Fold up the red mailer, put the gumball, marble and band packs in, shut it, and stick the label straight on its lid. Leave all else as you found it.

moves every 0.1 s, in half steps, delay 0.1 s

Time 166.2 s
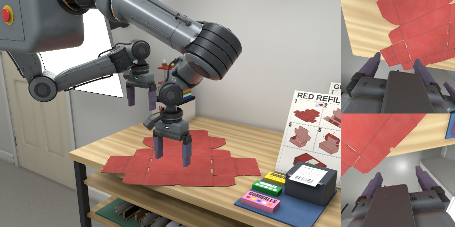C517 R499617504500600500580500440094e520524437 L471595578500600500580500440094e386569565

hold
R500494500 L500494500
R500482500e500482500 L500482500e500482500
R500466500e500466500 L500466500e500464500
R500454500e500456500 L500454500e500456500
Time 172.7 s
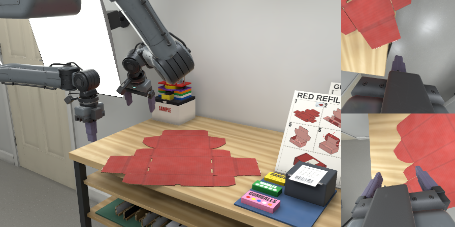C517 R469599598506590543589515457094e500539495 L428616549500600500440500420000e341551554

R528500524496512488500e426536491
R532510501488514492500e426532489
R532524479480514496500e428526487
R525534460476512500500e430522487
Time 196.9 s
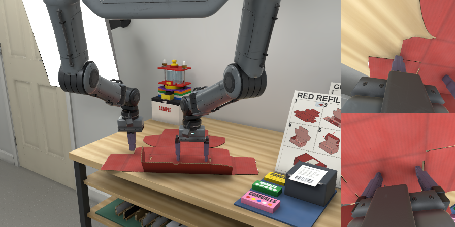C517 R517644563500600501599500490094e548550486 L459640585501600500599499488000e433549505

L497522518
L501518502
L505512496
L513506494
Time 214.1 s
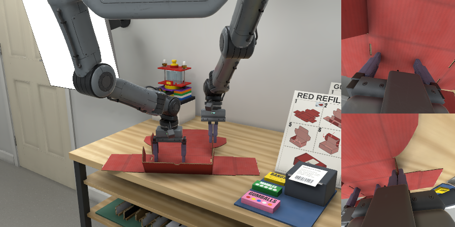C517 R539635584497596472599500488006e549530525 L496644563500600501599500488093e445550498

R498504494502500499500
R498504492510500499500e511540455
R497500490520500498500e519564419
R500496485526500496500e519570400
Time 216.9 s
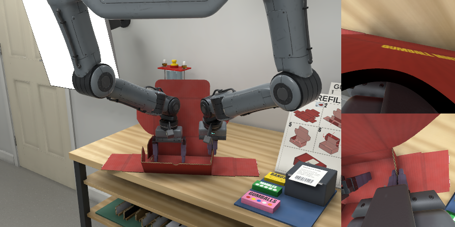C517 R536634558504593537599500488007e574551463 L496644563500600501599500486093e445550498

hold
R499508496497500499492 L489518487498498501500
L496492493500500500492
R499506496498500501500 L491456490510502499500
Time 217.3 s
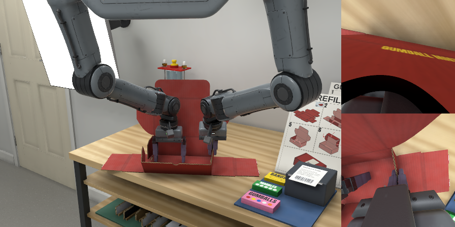C517 R536634557505593536599500488007e574551463 L496644562500600500599500486094e445550498

L487422493522500497500
L478410484526500496500
L473410479526500496500
R499506496502500499500 L454426474526500496492
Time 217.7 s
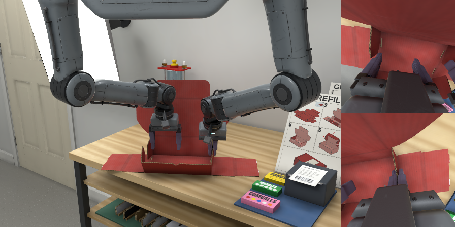C517 R536634557504593536599500488006e574551463 L493630560502599513599500486085e432553489

R499508496506500498500 L437446467526500496500e374480479
R498510494508500500500 L425482463522500497492e376470486
R499510496508500500500 L429518466518500498500e402468487
R501508496506500498500 L453558477512500498492
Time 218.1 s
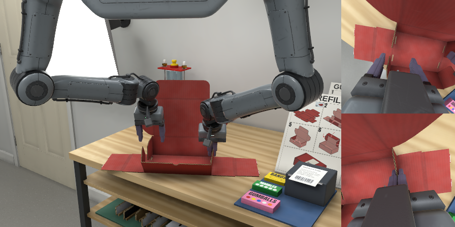C517 R536635557505591541599500487006e575550463 L479619553505594533599500486069e407549484

R501508497504500499500 L480584490
L497586499502500499492
L500572500
L500550500500500500492
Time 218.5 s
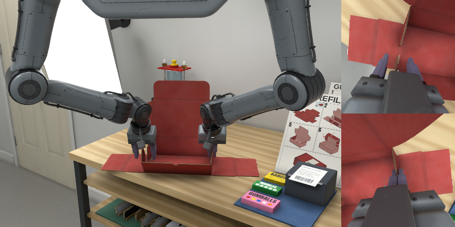C517 R536635556505590543599500488006e576550462 L475636551505593537599500486053e404548482

L503530503
L503516518500500500495
L503510529
L504512532502500499500
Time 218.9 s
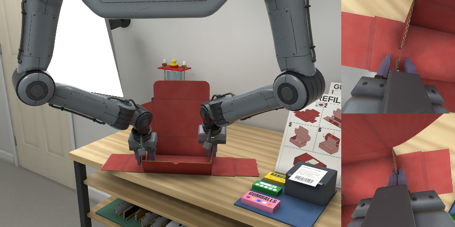C517 R536635556505590543599500487006e576550462 L475641554505593537599500486040e408549484

L506516532504500501500
L508520533508500500500
L511520530512500498492
L506518513
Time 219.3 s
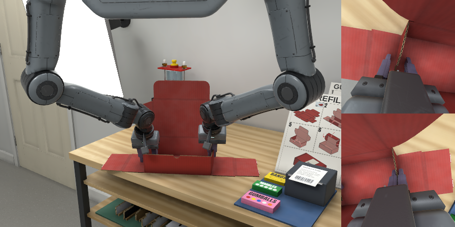C517 R535635556505590543599500488006e576550462 L477642562506592540599500486034e412550488

L501512497504500501492
hold
L500512494504500499492
hold
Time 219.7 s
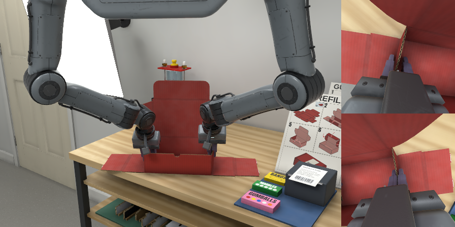C517 R535635557505590543599500488006e576550462 L477642564506591541599500486018e413550489

L500514494503500501493
hold
L498514494504500499497
hold
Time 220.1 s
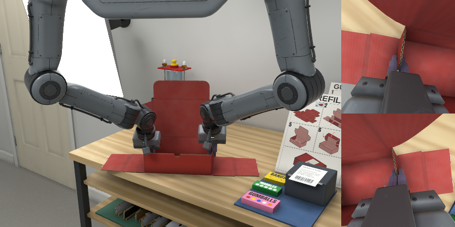C517 R536635557505590543599500488006e576550462 L478642564505591541599500486010e414550490

L498514492502500499497
Le495500506
L498514492503502501500
hold
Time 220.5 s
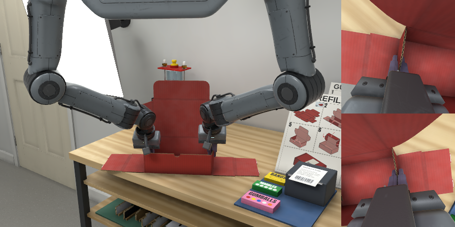C517 R536635557505590543599500488006e576550462 L478642564506591542599500487007e413550490

hold
L498518492
R501506497500500500516 L499522490
L498524488
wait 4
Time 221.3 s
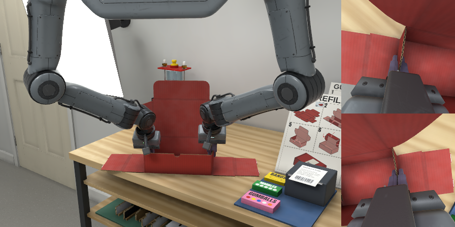C517 R535635557505590544599500487006e576550462 L478642564506591542599500486007e413550490

hold
hold
R503494495
R503470491496500499500
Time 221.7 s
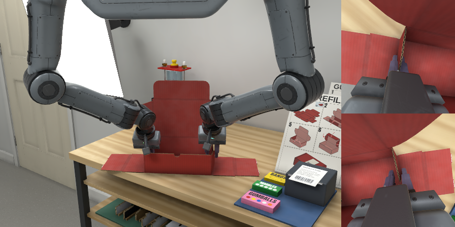C517 R535636557505590543599500488022e576550462 L478642564506591542599500486007e413550490

R507444483492502500492
R525432473486502502500
R546436465480502502500
R572462463477502501500
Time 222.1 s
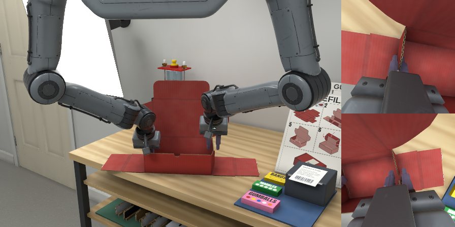C517 R536627555505592540599500487022e579549458 L478642564506591542599500486007e413550490

R590496459475502501494
R596524453475500500500
R592538452475500500497
R591546455474502498500
